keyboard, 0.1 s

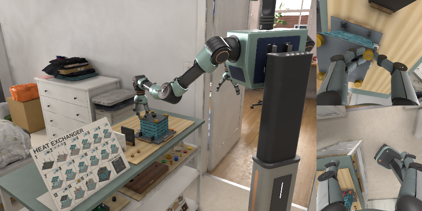R 492 533 1763, 1 100 -1, 79 -1 -61, 126, tips 0 -80 143, 12 78 144, -12 79 144. L -125 606 1509, 0 100 0, -93 0 36, 14, tips 0 16 144, 12 -17 145, -12 -14 145. Base. Camera 759, -1 33 94, 100 3 0

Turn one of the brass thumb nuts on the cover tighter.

L> e1 x14
